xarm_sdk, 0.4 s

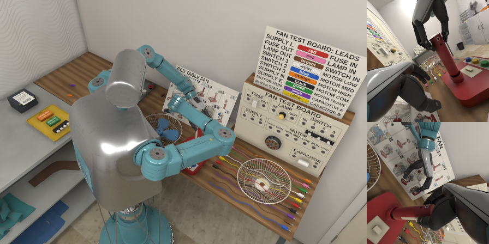R 432 1 200, 11 -36 -93, 95 31 -1, 30, tips 15 23 124, 21 68 126, 4 67 125. L 506 84 119, -11 -37 -92, -27 90 -33, 60, tips 15 -9 124, 21 -84 125, 4 -84 125. Base. Camera -235 -810 1281, 41 57 -71, 83 -56 2
right.set_servo_cartesian([432.2, 0.5, 199.7, -179.6, 22.1, 108.2])
right.set_gripper_position(263)
right.move_thumb(15.5, 22.7, 124.2)
right.move_index(20.9, 67.8, 125.6)
right.move_middle(3.8, 67.1, 125.2)
left.set_servo_cartesian([505.8, 83.7, 119.0, -160.4, -11.7, -167.4])
left.set_gripper_position(528)
left.move_thumb(15.0, -9.3, 124.4)
left.move_index(21.4, -83.9, 125.3)
left.move_middle(4.4, -83.9, 125.3)
base.move(0.0, 0.0, 0.0)

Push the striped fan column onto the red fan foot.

right.set_servo_cartesian([431.9, 0.7, 197.5, -179.2, 21.2, 108.5])
right.set_gripper_position(132)
right.move_thumb(17.5, 53.7, 114.2)
right.move_index(19.9, 45.8, 117.6)
right.move_middle(4.6, 57.0, 121.3)
left.set_servo_cartesian([505.6, 83.8, 118.8, -160.4, -11.7, -167.4])
left.set_gripper_position(530)
left.move_thumb(15.0, -9.1, 124.4)
left.move_index(21.4, -83.7, 125.1)
left.move_middle(4.4, -84.1, 125.4)
base.move(-0.1, 0.2, 0.0)
